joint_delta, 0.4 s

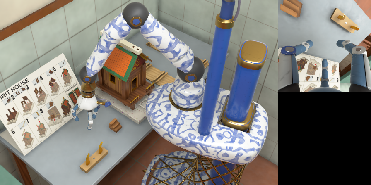R joints -19 35 9 114 5 24 -51, 451 227 139, 5 17 -99, 30 94 17, 73, tips 0 -44 147, 39 23 147, -39 23 147. Torso joints 573. Base. Camera -184 1133 1408, 27 -65 -71, -92 -39 0

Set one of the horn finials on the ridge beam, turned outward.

R501502500498500500499501t500500500i500500500m500500500 B424490501
